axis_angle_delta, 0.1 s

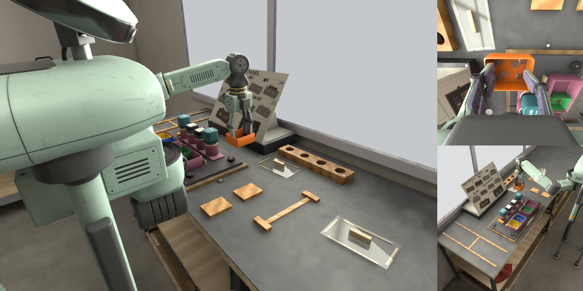R 640 241 147, 1 1 -100, -100 0 -1, 59. Base. Camera 97 -482 514, 48 77 -42, 83 -55 -7

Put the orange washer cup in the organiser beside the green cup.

position: -6.0 -1.1 1.1; rotation: -0.76 0.65 0.05 0.7; gripper: 5.9
base: 0.0 0.0 0.0
